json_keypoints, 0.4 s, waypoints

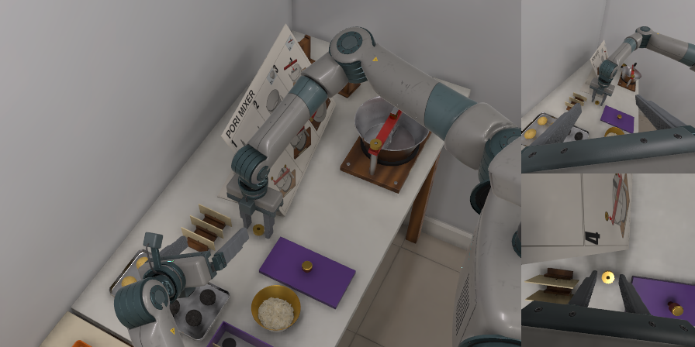R 595 -251 23, 0 -1 -100, -96 27 0, 51. L 610 -13 333, -14 -84 -52, -92 -8 39, 128. Base. Camera 287 627 1448, 19 -58 -79, -97 -24 -5
{"right": {"points": [595.5, -249.9, 142.8, 629.8, -260.3, 22.8, 561.0, -240.9, 22.8]}, "left": {"points": [627.6, 87.9, 395.8, 542.5, -19.3, 362.3, 678.1, -6.8, 304.4]}, "base": [0.0, 0.0, 0.000]}

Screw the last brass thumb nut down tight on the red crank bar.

{"right": {"points": [594.9, -250.1, 135.4, 629.4, -260.4, 15.4, 560.6, -241.0, 15.3]}, "left": {"points": [627.6, 87.8, 396.0, 542.5, -19.5, 362.6, 678.0, -6.9, 304.5]}, "base": [0.2, 0.1, 0.000]}
